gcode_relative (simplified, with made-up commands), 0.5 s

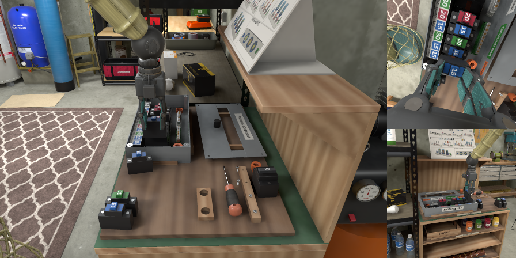R 694 -120 149, 0 0 -100, 91 -42 0, 41. Camera 471 -845 558, 38 77 -50, 90 -44 1

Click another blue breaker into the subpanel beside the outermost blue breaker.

G91 G1 X0.2 Y0.2 Z-47.6 A0.0 B0.0 C0.0 S30.1
